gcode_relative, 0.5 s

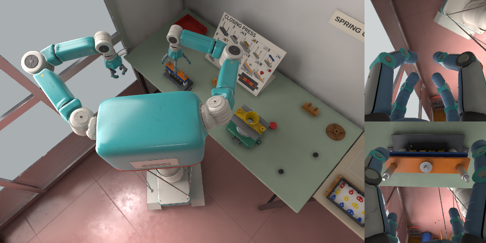R 471 -113 172, 0 7 -100, -100 8 1, 117, tips 0 -66 125, 77 0 121, 0 64 125, -76 0 121. L 361 174 284, 0 0 -100, -34 -94 0, 32, tips 0 23 123, 23 0 123, 0 -22 123, -23 0 123. Base. Camera -363 -153 1258, 40 3 -92, -7 -100 -6

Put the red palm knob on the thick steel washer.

T1 G91 G1 X-19.8 Y-37.8 Z3.5 A-0.6 B0.5 C-7.0 S112.5
T1 M100 (thumb) 0.0 12.6 -0.4
T1 M100 (index) -13.1 0.0 0.0
T1 M100 (middle) 0.0 -12.0 0.0
T1 M100 (ring) 12.9 0.0 -0.5
T2 G91 G1 X0.0 Y0.0 Z0.0 A0.0 B0.0 C0.0 S31.4
